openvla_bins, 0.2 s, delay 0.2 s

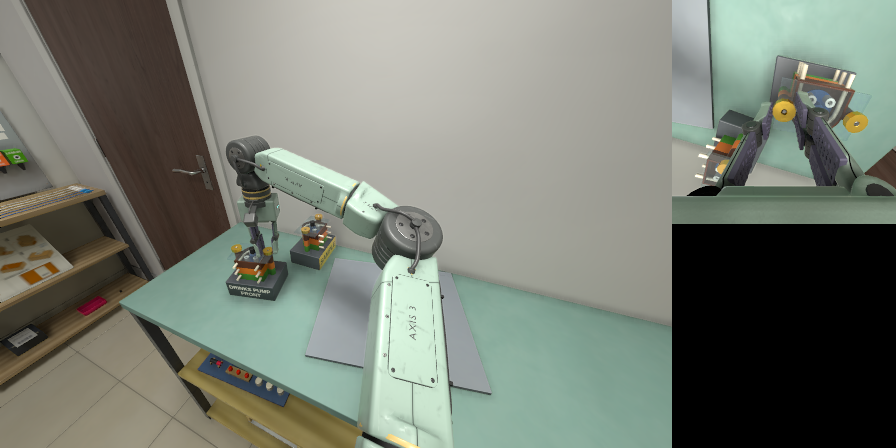R -184 62 603, 0 86 52, -100 1 -3, 27. Base. Camera 1315, 0 -86 -52

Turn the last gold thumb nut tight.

128 128 128 128 173 155 39 128 128 128
